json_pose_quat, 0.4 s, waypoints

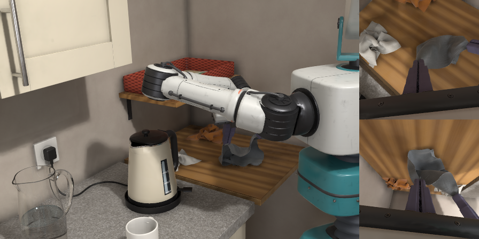R 504 11 116, 64 34 -69, -47 88 0, 2. L 496 154 120, 50 -8 -86, -15 -99 1, 2. Base. Camera -736 741 672, 90 -30 -33, -33 -94 -4
{"right": {"position": [0.504, 0.011, 0.116], "rotation": [0.383, -0.224, 0.891, 0.097], "gripper": 0.002}, "left": {"position": [0.496, 0.154, 0.120], "rotation": [0.023, 0.962, -0.072, 0.263], "gripper": 0.002}, "base": [0.000, 0.000, 0.000]}

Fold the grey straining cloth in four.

{"right": {"position": [0.514, -0.016, 0.169], "rotation": [0.410, -0.240, 0.873, 0.112], "gripper": 0.004}, "left": {"position": [0.464, 0.139, 0.173], "rotation": [0.000, 0.972, 0.007, 0.236], "gripper": 0.004}}
